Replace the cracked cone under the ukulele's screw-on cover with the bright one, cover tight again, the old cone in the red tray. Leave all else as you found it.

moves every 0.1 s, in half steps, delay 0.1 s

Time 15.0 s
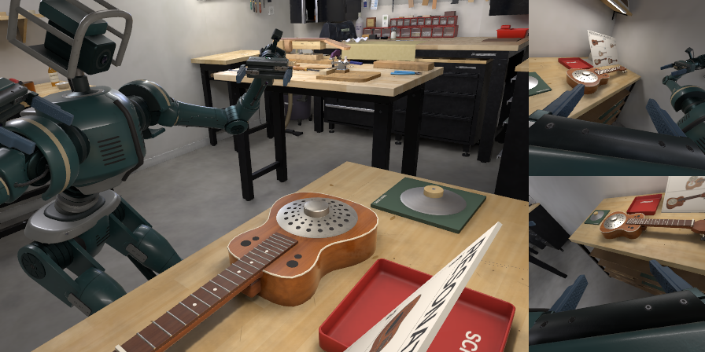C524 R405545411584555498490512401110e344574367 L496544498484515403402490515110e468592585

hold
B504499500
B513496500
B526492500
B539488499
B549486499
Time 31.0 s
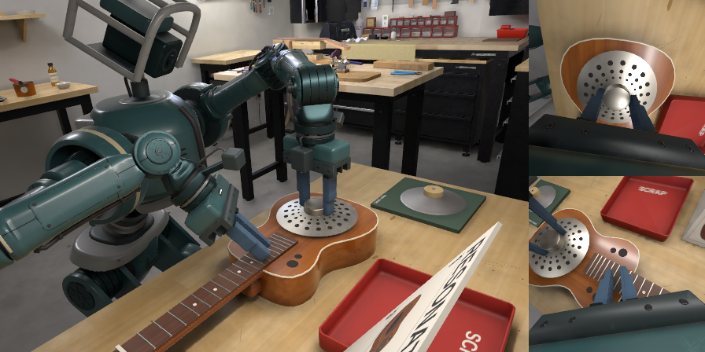C524 R495587373565576499498500400014e399564333 L519586402500600500576500434044e506533476

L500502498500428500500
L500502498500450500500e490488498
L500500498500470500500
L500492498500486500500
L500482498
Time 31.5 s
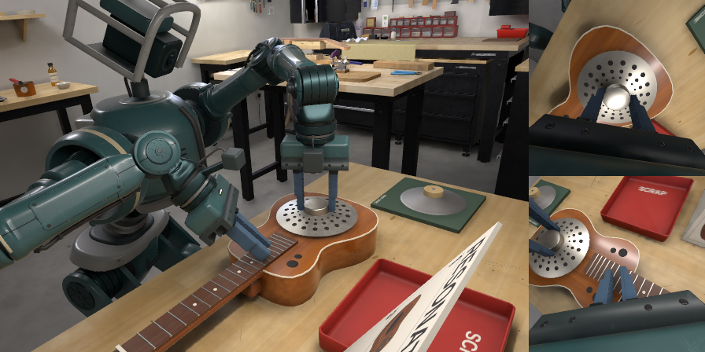C524 R495587373565576499498500400013e399564333 L519586402500600500598500480044e504530476

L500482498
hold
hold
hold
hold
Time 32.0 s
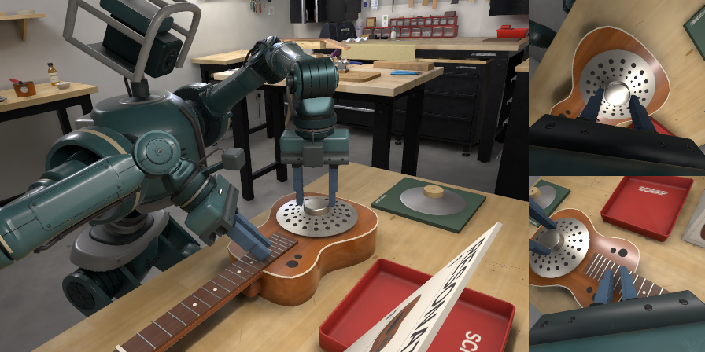C524 R495587373565576499498500400014e399564333 L519583402500600500598500480045e503529475

hold
hold
hold
hold
R500500500500500500500
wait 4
L500500500500500500518
hold
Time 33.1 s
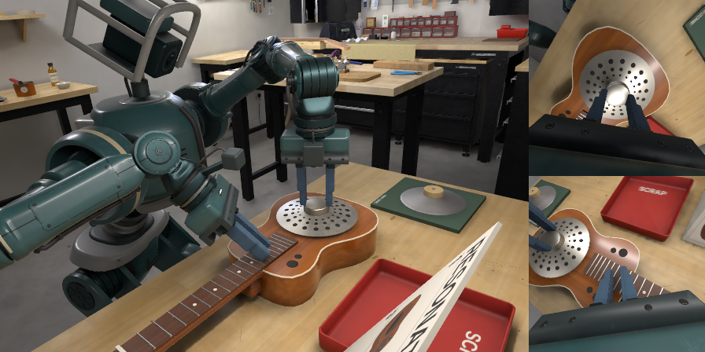C524 R495587373565576499498500400014e399564333 L519583402500600500598500480034e503529475

hold
hold
L500502500500502500500
L502506500500522500500
L502510500500544502500
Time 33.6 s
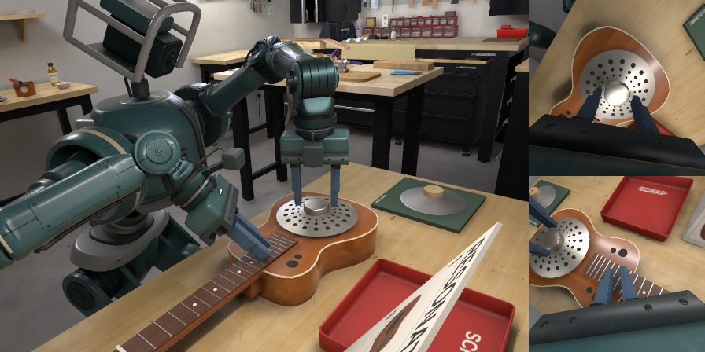C524 R495587373565576499498500400014e399564333 L519583402500600500598500478052e503529475

L500512500498554502500
L500510500498552500500
L500508500500536498500
L500504500500520500482
L500502500500508500500
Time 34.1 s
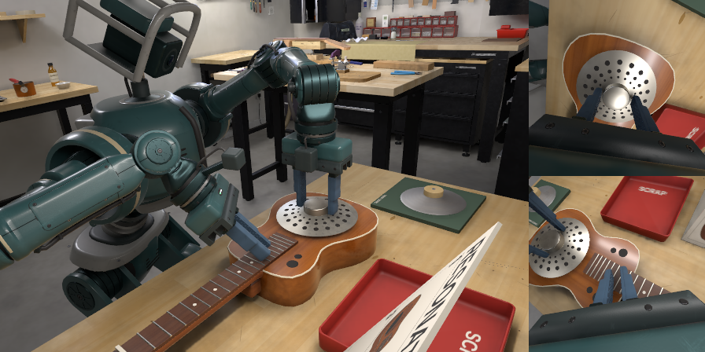C524 R495587373565576499498500400014e399564333 L519586402500600500581500441052e505532476

hold
hold
L502500500500498500500
L502500500500480500500
L500500500500458500500
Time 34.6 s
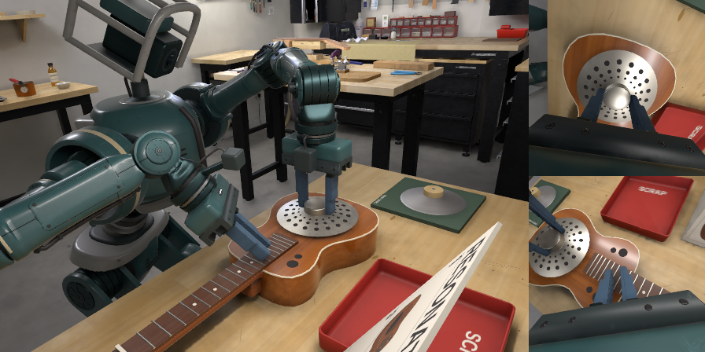C524 R495587373565576499498500400014e399564333 L519586402499600499581500441044e506532476

L500500500500448500500
L500500500500450500500
L500500500500462500500
L500500500500472500500
L500492500502484500500
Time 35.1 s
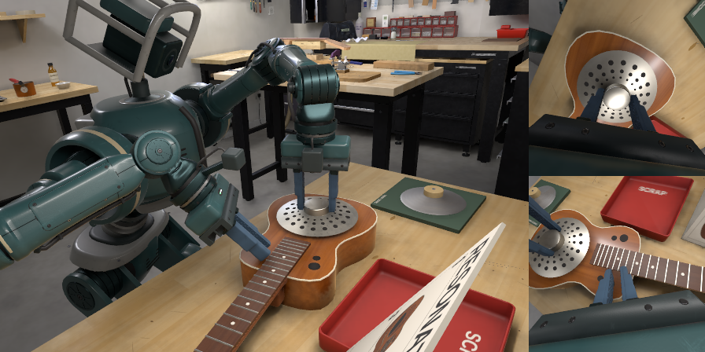C524 R495587373565576499498500400014e399564333 L519586402500600499597500475044e505530476

L500482498500492500500
L502480498
R500500500
hold
hold
